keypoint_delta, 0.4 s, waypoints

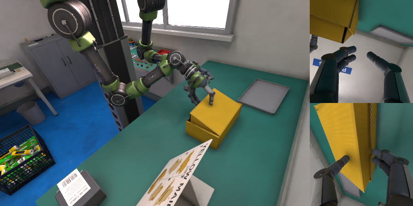R 178 478 558, 27 93 -24, -69 37 63, 53, tips 0 -37 145, 12 33 146, -12 33 147. L 253 457 729, 68 30 -67, 63 22 74, 25, tips 0 22 145, 12 -20 147, -12 -20 147. Base. Camera 602, -8 63 77, 99 12 0

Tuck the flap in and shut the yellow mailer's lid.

R511508491459531536460496536t500504500i500500500m500500500 L500500500503501503498499496t500500500i500500500m500500500
